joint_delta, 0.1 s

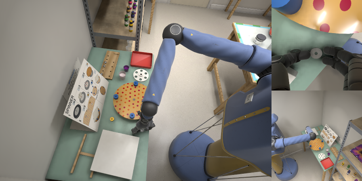R joints 95 1 -113 100 -66 1 -37, 622 179 3, 0 0 -100, -70 -71 0, 31, tips 0 -28 159, 15 26 160, -15 26 160. Torso joints 696. Base. Camera 599 550 1114, 14 -50 -85, -93 -37 6

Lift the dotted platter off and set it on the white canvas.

R506501505504496505503501t500500500i500501500m500500500 B500500500
